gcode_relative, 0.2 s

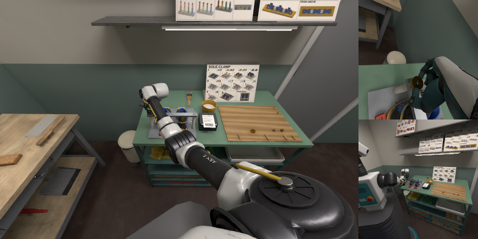R 688 -195 154, 1 -1 -100, 94 33 1, 14, tips 19 27 107, 18 67 108, 6 45 70, -10 42 62, -22 41 56. Base. Head -30 45. Camera 64 -45 709, 61 -35 -71, -50 -87 0

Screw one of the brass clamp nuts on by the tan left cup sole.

G91 G1 X0.0 Y0.0 Z0.0 A0.0 B0.0 C0.0 S20.5
M100 (thumb) 0.0 -1.2 -0.3
M100 (index) -0.6 2.8 -0.2
